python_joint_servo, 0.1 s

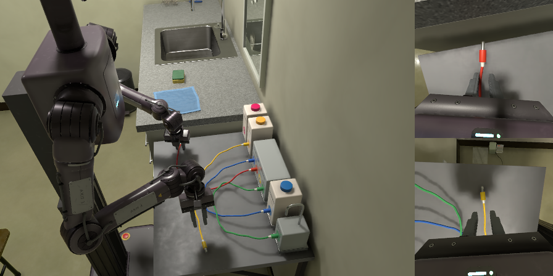R joints -13 25 -28 113 10 -96 105, 342 -209 87, 4 -26 -97, -99 -14 0, 26. L joints -23 31 -20 108 -18 -78 125, 294 257 14, 7 25 -97, 97 -26 0, 20. Torso joints 902. Base. Camera 337 -855 1057, 6 74 -67, 99 -12 -5
right.servo_j([-0.225, 0.429, -0.491, 1.973, 0.175, -1.675, 1.838])
right.gripper.move(0.026)
left.servo_j([-0.399, 0.546, -0.357, 1.885, -0.320, -1.354, 2.174])
left.gripper.move(0.020)
torso.move(0.902)
base.move(0.000, 0.000, 0.000)

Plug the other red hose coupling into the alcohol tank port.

left.servo_j([-0.416, 0.529, -0.312, 1.880, -0.328, -1.350, 2.164])
left.gripper.move(0.013)
